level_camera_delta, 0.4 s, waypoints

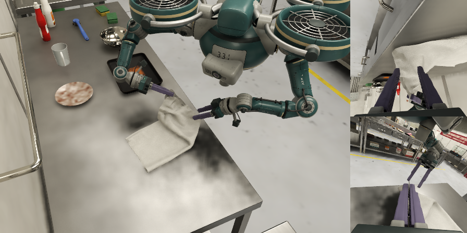R -7 852 1010, 94 29 -18, -8 -33 -94, 2. L 110 913 948, -70 62 36, -46 0 -89, 40. Camera 977, 1 70 71, 100 -1 0

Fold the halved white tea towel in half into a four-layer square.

R504509498501500500498 L499526510497486493500
